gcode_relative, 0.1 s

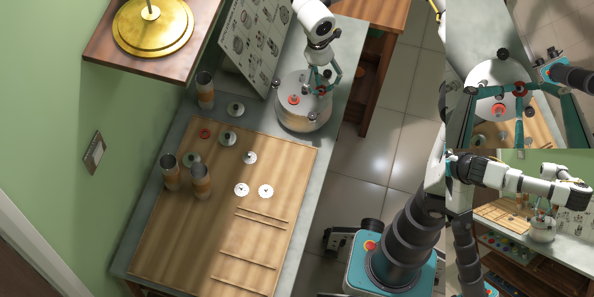R 378 -277 166, -14 4 -99, -54 84 11, 23, tips 0 -17 198, 17 9 199, -16 8 199. Base. Camera 292 788 1747, 17 -44 -88, -96 -29 -4

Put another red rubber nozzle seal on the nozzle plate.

G91 G1 X0.2 Y0.3 Z-1.1 A0.0 B-1.0 C0.0 S7.5
